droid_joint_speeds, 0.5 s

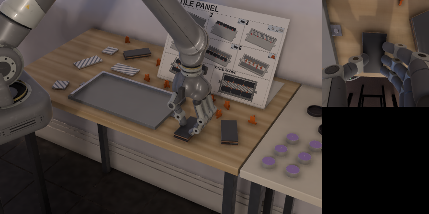R joints 4 39 -24 108 14 44 14, 537 -207 40, 0 0 -100, 37 -93 0, 26, tips 0 -26 176, 30 23 178, 0 23 178, -30 23 178. Torso joints 745. Base. Camera -239 -1129 906, 49 67 -56, 80 -60 -2

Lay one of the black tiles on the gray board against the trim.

[-0.27, -0.31, 0.13, 0.26, -0.26, -0.03, -0.24, 0.93, 0.000, 0.000, 0.000, 0.000, 0.000, 0.000, 0.000, 0.000, 0.000, 0.000, 0.000, 0.000, 0.000, 0.000, 0.000, 0.000]
